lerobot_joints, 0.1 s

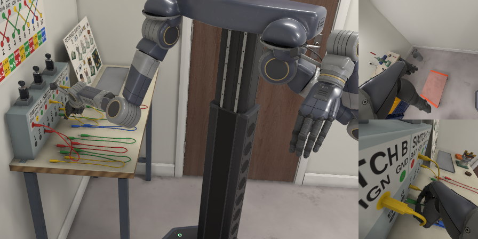R joints 13 35 93 79 -56 -39 67, 152 -666 33, 23 -35 -91, -84 -54 0, 0, tips 16 36 106, 19 53 108, 7 44 66, -10 42 59, -21 41 54. L joints -75 -66 145 130 94 -111 14, 266 367 406, 0 0 -100, -100 0 0, 96, tips 15 12 123, 21 -106 124, 4 -106 125, -13 -107 122, -28 -104 102. Torso joints 701. Base. Camera 1074 550 885, -72 -48 -50, -58 81 5
{"right_j1.pos": 12.9, "right_j2.pos": 34.8, "right_j3.pos": 93.3, "right_j4.pos": 79.2, "right_j5.pos": -55.8, "right_j6.pos": -39.3, "right_j7.pos": 67.1, "right_grip.pos": 0, "right_thumb_x.pos": 16.4, "right_thumb_y.pos": 36.1, "right_thumb_z.pos": 106.1, "right_index_x.pos": 18.9, "right_index_y.pos": 52.7, "right_index_z.pos": 108.1, "right_middle_x.pos": 6.8, "right_middle_y.pos": 44.5, "right_middle_z.pos": 66.4, "right_ring_x.pos": -10.1, "right_ring_y.pos": 41.7, "right_ring_z.pos": 59.2, "right_little_x.pos": -21.2, "right_little_y.pos": 40.7, "right_little_z.pos": 53.8, "left_j1.pos": -75.4, "left_j2.pos": -66.5, "left_j3.pos": 145.2, "left_j4.pos": 130.1, "left_j5.pos": 94.3, "left_j6.pos": -111.1, "left_j7.pos": 13.6, "left_grip.pos": 100, "left_thumb_x.pos": 15.0, "left_thumb_y.pos": 12.0, "left_thumb_z.pos": 123.1, "left_index_x.pos": 21.1, "left_index_y.pos": -105.7, "left_index_z.pos": 124.2, "left_middle_x.pos": 4.0, "left_middle_y.pos": -106.2, "left_middle_z.pos": 125.3, "left_ring_x.pos": -12.6, "left_ring_y.pos": -106.9, "left_ring_z.pos": 121.5, "left_little_x.pos": -28.2, "left_little_y.pos": -104.4, "left_little_z.pos": 102.2, "t1.pos": 701.2, "forward.pos": 0.0, "left.pos": 0.0, "turn_left.pos": 0.0}

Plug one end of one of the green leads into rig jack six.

{"right_j1.pos": 12.4, "right_j2.pos": 35.5, "right_j3.pos": 93.1, "right_j4.pos": 79.8, "right_j5.pos": -56.5, "right_j6.pos": -39.9, "right_j7.pos": 67.4, "right_grip.pos": 0, "right_thumb_x.pos": 17.9, "right_thumb_y.pos": 39.5, "right_thumb_z.pos": 105.0, "right_index_x.pos": 19.2, "right_index_y.pos": 49.6, "right_index_z.pos": 106.5, "right_middle_x.pos": 6.7, "right_middle_y.pos": 44.6, "right_middle_z.pos": 65.8, "right_ring_x.pos": -10.2, "right_ring_y.pos": 41.7, "right_ring_z.pos": 59.1, "right_little_x.pos": -20.8, "right_little_y.pos": 40.7, "right_little_z.pos": 54.0, "left_j1.pos": -75.5, "left_j2.pos": -66.5, "left_j3.pos": 145.2, "left_j4.pos": 130.1, "left_j5.pos": 94.2, "left_j6.pos": -111.1, "left_j7.pos": 13.7, "left_grip.pos": 100, "left_thumb_x.pos": 15.0, "left_thumb_y.pos": 12.0, "left_thumb_z.pos": 123.1, "left_index_x.pos": 21.1, "left_index_y.pos": -105.7, "left_index_z.pos": 124.2, "left_middle_x.pos": 4.0, "left_middle_y.pos": -106.2, "left_middle_z.pos": 125.3, "left_ring_x.pos": -12.6, "left_ring_y.pos": -106.9, "left_ring_z.pos": 121.5, "left_little_x.pos": -28.2, "left_little_y.pos": -104.4, "left_little_z.pos": 102.2, "t1.pos": 701.2, "forward.pos": 0.0, "left.pos": 0.1, "turn_left.pos": 0.0}
